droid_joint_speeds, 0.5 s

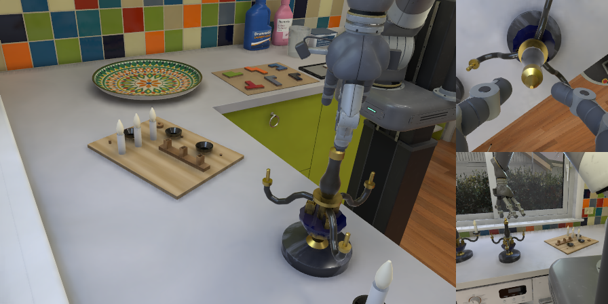R joints -64 30 -40 81 -6 89 126, 534 360 294, 1 2 -100, -63 -77 -2, 42, tips 0 -34 176, 30 121 160, 0 31 178, -30 119 162. Torso joints 835. Camera 1015 836 609, -40 -76 -50, -90 44 5

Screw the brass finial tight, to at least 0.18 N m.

[0.00, 0.00, 0.00, -0.01, -0.01, 0.01, 0.00, 0.72, 0.000, 0.000, 0.000, 0.000, 0.005, -0.004, 0.000, 0.000, 0.000, 0.000, 0.001, 0.001, 0.000]
